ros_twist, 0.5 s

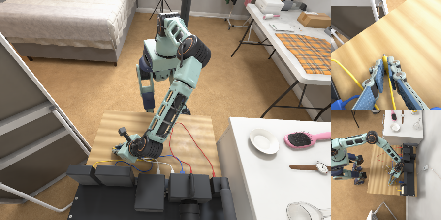R 459 -382 25, -46 -46 -76, -71 70 0, 11. Camera 807 -303 735, -57 24 -79, 32 95 6

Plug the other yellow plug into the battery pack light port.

twist: {linear: {x: 0.015, y: 0.017, z: 0.094}, angular: {x: -0.02, y: -0.01, z: 0.37}}
gripper: {position: 0.000}
